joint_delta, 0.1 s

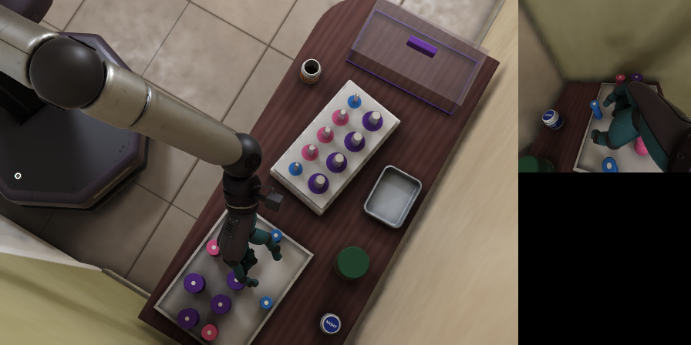R joints -17 71 12 66 90 -54 3, 752 137 106, 69 9 -72, 13 -99 0, 31, tips 15 15 124, 15 78 125, 6 44 74, -10 40 66, -21 39 59. Torso joints 789. Base. Camera 785 86 1463, -13 12 -98, 67 75 0

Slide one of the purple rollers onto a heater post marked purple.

R520488491533502494531499t500499500i500500500m500500500r500499500l500500500
